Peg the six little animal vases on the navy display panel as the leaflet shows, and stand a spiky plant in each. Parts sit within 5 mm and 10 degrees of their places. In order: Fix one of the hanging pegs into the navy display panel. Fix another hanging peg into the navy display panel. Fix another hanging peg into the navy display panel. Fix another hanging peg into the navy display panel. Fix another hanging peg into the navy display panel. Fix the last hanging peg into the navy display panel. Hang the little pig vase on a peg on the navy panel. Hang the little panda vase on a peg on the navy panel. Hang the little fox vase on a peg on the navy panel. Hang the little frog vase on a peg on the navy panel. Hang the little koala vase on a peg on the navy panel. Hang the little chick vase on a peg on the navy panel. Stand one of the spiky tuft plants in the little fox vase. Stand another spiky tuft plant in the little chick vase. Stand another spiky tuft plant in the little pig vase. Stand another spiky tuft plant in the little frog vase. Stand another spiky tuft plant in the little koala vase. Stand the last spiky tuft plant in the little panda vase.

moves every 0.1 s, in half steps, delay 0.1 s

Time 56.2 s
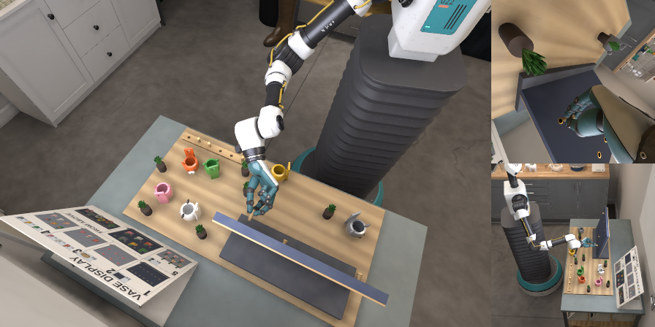C560 R502693325462522410585547475000t515540624i524551625m506556625r490543556l478542551e531664447

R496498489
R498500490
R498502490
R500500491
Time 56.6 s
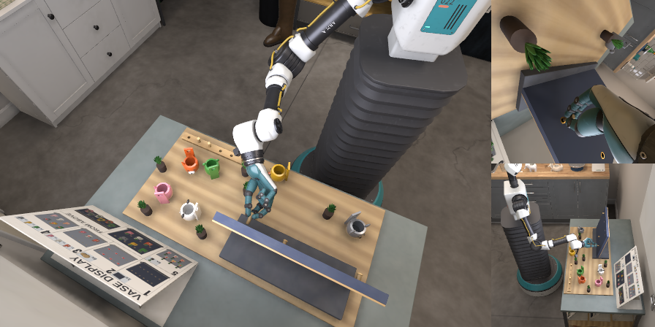C560 R501694323462521410585547475000t515540624i524551625m506556625r490543556l478542551e532664444

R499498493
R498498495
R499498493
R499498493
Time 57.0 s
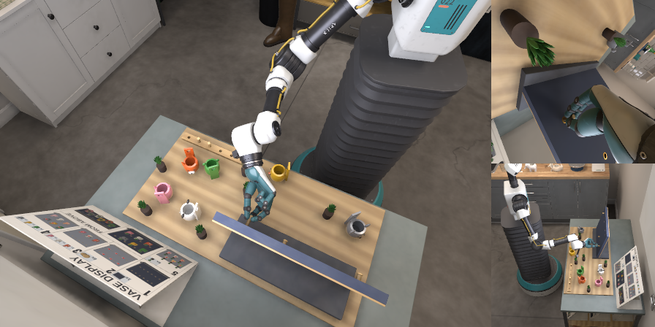C560 R500694322462521410585547475000t515540624i524551625m506556625r490543556l478542551e533664442

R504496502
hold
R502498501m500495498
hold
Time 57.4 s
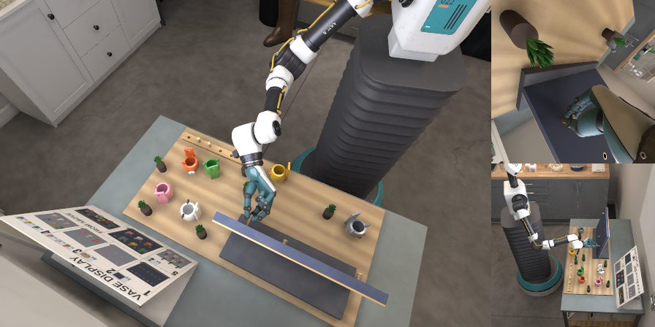C560 R500694322462522410585547475000t515540624i524551625m507556625r490543556l478542551e533664442

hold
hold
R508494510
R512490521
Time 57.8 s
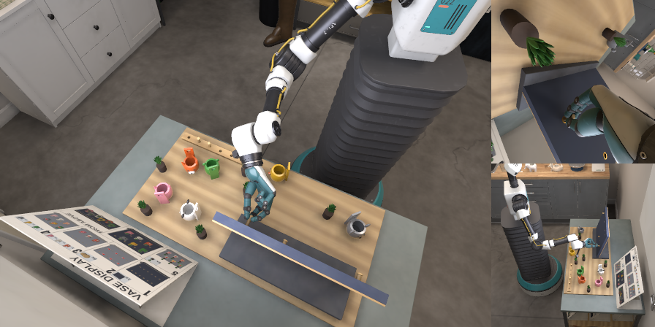C560 R500694322462522410585547475000t515540624i524551625m507556625r490543556l478542551e532664442

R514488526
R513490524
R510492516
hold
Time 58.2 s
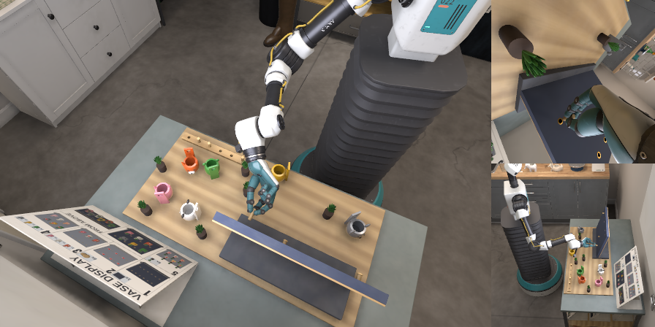C560 R503693327462522410584547475000t515540624i524551625m507556625r490543556l478542551e531663449

hold
hold
hold
R503498499498500499500
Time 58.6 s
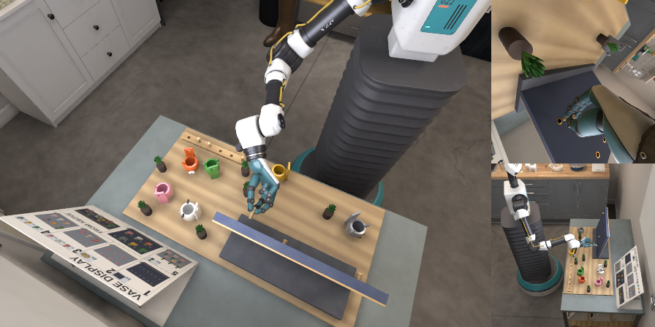C560 R503692327462522410585547475000t515540624i524551625m507556625r490543556l478542551e530663449

R502498496497500501500
R499500493
R499500488497498501500
R499500488497498501500
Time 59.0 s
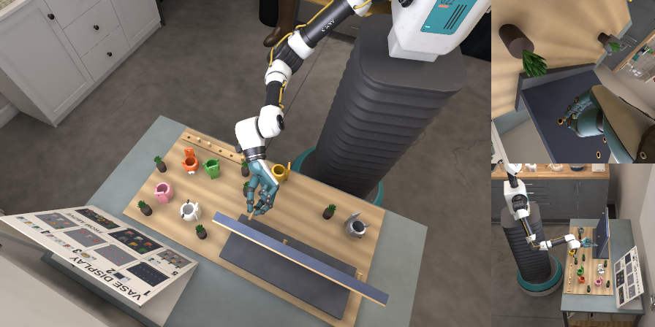C560 R502693325462520410585547475000t515540624i524551625m507556625r490543556l478542551e531664448

R500500491
R500500491497500501500
R498500490
R498500490
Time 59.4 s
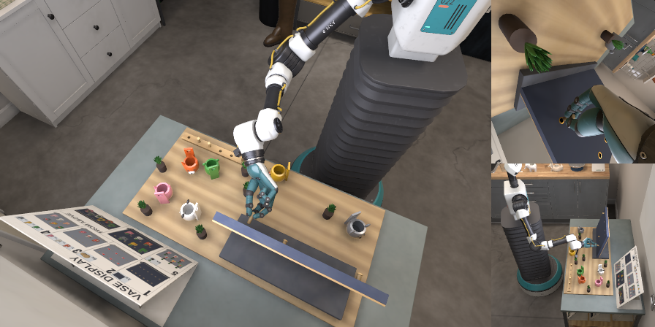C560 R501694323462518409584547474000t515540624i524551625m507556625r490543556l478542551e532664445

R500498491
R499500493
R498498495
R499498493
